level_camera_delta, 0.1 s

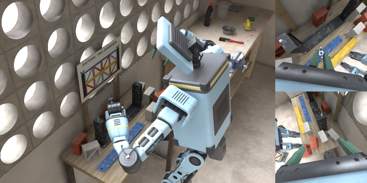R 160 1140 1789, -38 82 -43, -74 0 67, 110. L -110 1245 1297, -1 87 50, 99 -5 10, 15. Base. Camera 1453, 1 62 78, 100 -1 0

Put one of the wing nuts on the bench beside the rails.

R500500500500500500500 L508511475500511500487 B500500500
